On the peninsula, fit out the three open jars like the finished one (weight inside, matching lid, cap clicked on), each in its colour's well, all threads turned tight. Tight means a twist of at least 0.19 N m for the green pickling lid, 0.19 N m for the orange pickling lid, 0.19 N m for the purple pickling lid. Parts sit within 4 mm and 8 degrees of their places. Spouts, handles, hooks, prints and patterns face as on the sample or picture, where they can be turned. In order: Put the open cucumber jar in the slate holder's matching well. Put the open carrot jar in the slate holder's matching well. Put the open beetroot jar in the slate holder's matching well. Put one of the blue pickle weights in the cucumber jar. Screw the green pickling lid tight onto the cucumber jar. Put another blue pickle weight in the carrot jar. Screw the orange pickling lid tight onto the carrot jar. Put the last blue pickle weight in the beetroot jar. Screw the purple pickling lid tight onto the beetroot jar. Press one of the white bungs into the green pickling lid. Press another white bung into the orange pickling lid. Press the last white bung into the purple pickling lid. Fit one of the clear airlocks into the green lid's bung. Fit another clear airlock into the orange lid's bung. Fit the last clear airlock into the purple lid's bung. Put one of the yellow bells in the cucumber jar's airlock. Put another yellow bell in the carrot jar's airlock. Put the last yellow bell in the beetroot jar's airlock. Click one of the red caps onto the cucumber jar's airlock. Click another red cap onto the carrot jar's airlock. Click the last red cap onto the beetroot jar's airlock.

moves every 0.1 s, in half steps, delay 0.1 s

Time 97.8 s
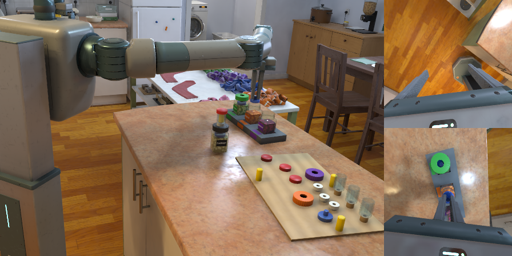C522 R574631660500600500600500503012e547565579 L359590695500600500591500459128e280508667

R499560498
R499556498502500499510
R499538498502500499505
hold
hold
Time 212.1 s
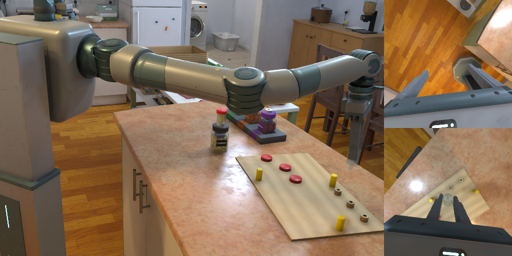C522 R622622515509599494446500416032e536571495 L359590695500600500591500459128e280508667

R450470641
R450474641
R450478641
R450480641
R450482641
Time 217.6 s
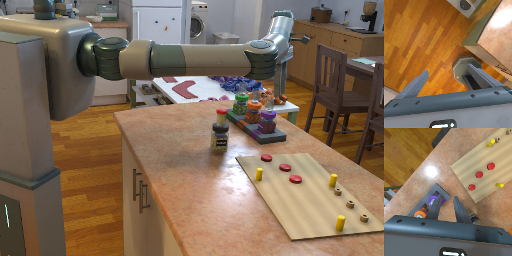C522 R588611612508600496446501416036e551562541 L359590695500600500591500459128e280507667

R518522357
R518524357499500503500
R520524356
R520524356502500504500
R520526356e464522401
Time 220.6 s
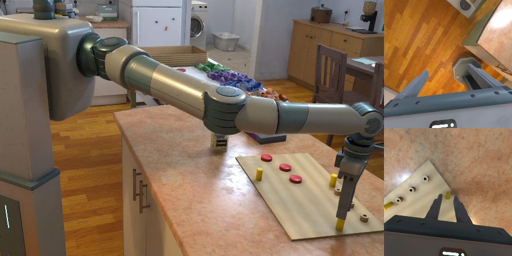C522 R608649478500600500446500416036e523579477 L359590695500600500591500459128e280508668

R496522502
R498520501
hold
hold
hold
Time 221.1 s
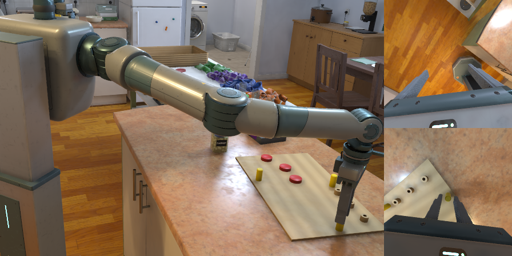C522 R608653478500600500446500416036e523580478 L359590695500600500591500459128e280507668

R497498499500500500463
hold
hold
hold
R496494502
R494472510
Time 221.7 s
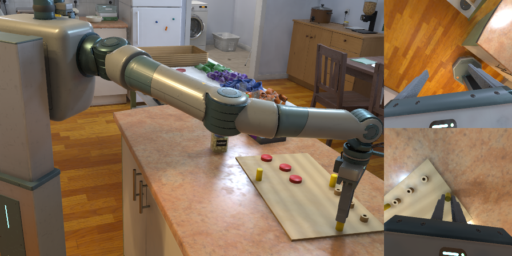C522 R608653478500600500446500416019e523580478 L359590695500600500591500459128e280507668

R490446528
R483426558
R476422592e490486489
R470428615e498488496
R469436629e508494507
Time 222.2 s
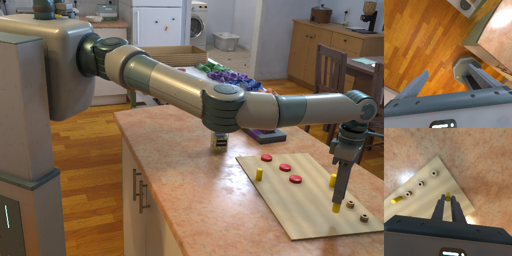C522 R606642488501600500446500416019e522577476 L359590695500600500591500459128e280508668

R467442635e515494515
R466448638e520492521
R465454640e527492529
R463456641e529494534
R463460641
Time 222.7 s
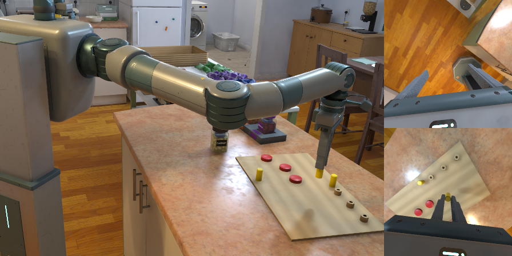C522 R600631516500600499446500416019e524576478 L359590695500600500591500459128e280508668

R463462641
R465464640
R463464641501502502500
R464466643
R464466643
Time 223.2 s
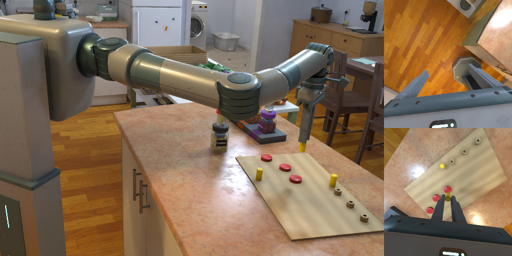C522 R594624545500600499446500416019e531573487 L359590695500600500591500459128e280508668

R464468643
R464470643502500499500
R463472644
R464472643
R464472643
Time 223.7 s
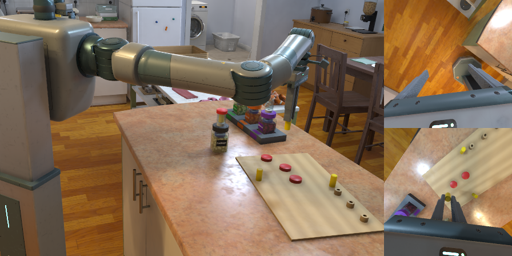C522 R587618574500600500445500416019e541569503 L359590695500600500591500459128e280508668

R464472643
R463474644
R463476644e527472621
R463478644
R465476645
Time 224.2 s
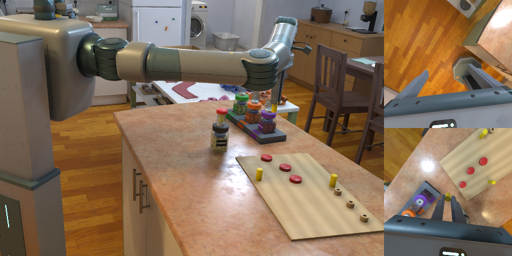C522 R581614604500600500445499416019e549565525 L359590695500600500591500459128e280508668

R464476643
R464478643
R464480643
R463482646502502499500
R463484646
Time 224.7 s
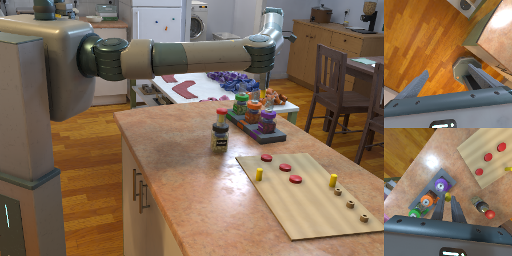C522 R575610633500600500445499416019e551560551 L359590695500600500591500459128e280508668

R463484646
R463486644
R463488644
R465492645
R466498642
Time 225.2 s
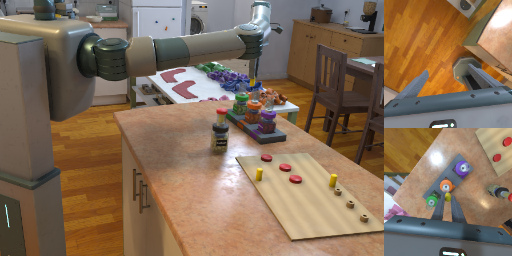C522 R568607663499600500445499417019e547556579 L359590695500600500591500459128e280508667

R468506625
R473514600
R482514561
R491508530
hold
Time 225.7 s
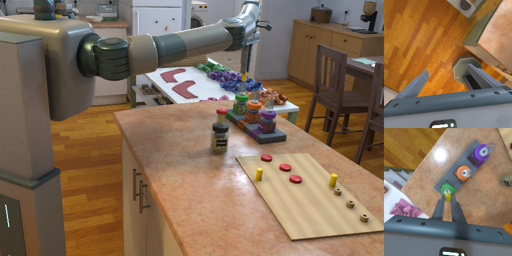C522 R563609685500600500445500417019e535555605 L359590695500600500591500459128e279508667

hold
hold
hold
R499506498
R500518496
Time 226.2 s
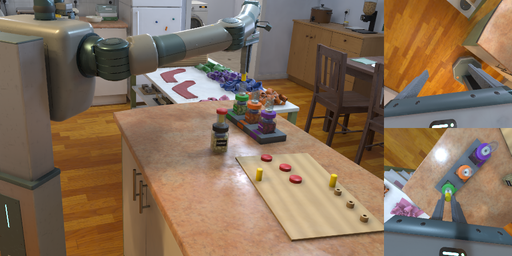C522 R563610686500600500445500417019e535556606 L359590695500600500591500459128e279508667

R500536496
R500550496
R498554496
R498552496500500500510
R498534496500500500509
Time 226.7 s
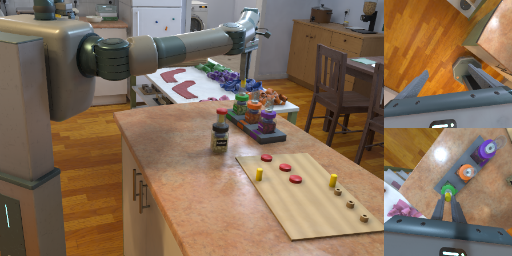C522 R563618686500600500445500417022e536559605 L359590695500600500591500459128e279508667

R498518496
hold
hold
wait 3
R499482480
R500466457e520482465
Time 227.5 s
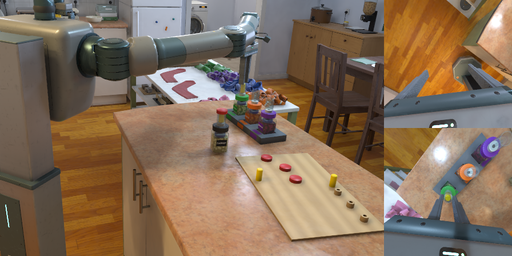C522 R563621686500600500445500417028e536562605 L359590695500600500591500459128e279508667

R500462419e541478420
R500470387e553490391
R499486365e556504366
R499498356499500503508e549508361
R499508356
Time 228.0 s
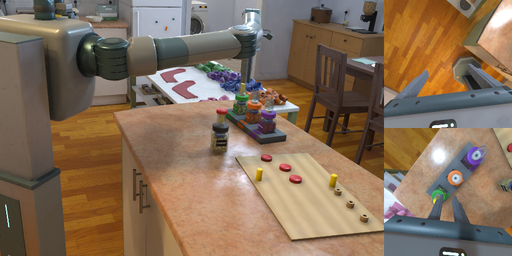C522 R563616670501600500445501417028e544559587 L359590695500600500591500459128e279508667

R499512356
R497516357
R497518357
R497520357498498501500
R499522356
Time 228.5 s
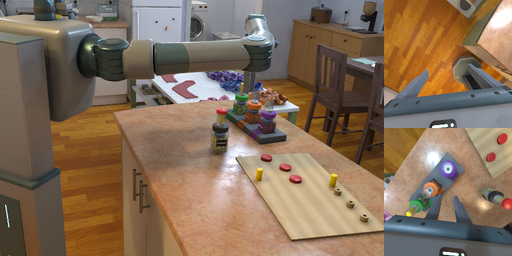C522 R563619642500600500445501417036e551562558 L359590695500600500591500459128e279508667

R499524356
R500526358
R498526359
R496526360
R496528360
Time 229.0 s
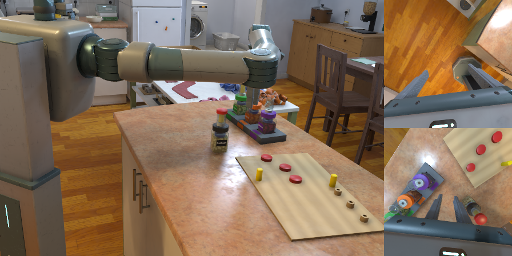C522 R563624613500600500446500416036e550567530 L359590695500600500591500459128e280508667

R497530361
R497532361500498500500
R497534361
R497536361e440512382 Le502500504
R498536363e437514389 Le504494500
